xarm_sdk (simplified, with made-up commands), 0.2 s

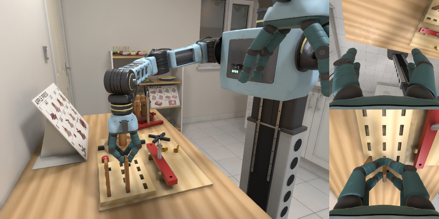R 570 -52 911, 0 0 -100, -98 21 0, 0, tips 19 -5 130, 19 6 130, -19 11 131, -19 -9 132. L 410 292 1166, 0 0 -100, 0 -100 0, 112, tips 19 66 131, 19 -66 131, -19 -66 131, -19 66 131. Base. Camera 744 470 1212, -49 -82 -28, -86 51 0
right.set_servo_cartesian([569.7, -52.0, 910.7, -179.7, -0.2, -102.0])
right.set_gripper_position(0)
right.move_thumb(18.6, -4.8, 129.6)
right.move_index(18.6, 5.8, 130.1)
right.move_middle(-18.6, 11.2, 131.2)
right.move_ring(-18.6, -9.1, 131.6)
left.set_servo_cartesian([409.5, 292.5, 1166.5, -180.0, 0.1, 0.0])
left.set_gripper_position(850)
left.move_thumb(18.6, 66.1, 131.0)
left.move_index(18.6, -66.1, 131.1)
left.move_middle(-18.6, -66.1, 131.1)
left.move_ring(-18.6, 66.1, 131.0)
base.move(0.0, 0.0, 0.0)

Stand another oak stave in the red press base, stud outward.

right.set_servo_cartesian([567.4, -57.0, 945.0, -179.8, -0.2, -100.5])
right.move_thumb(18.6, -1.8, 128.6)
right.move_index(18.6, -0.2, 127.1)
right.move_middle(-18.6, 0.2, 127.2)
right.move_ring(-18.6, 2.9, 126.6)
left.set_servo_cartesian([409.4, 292.7, 1166.5, -180.0, 0.1, 0.0])
base.move(-0.2, -0.1, 0.0)
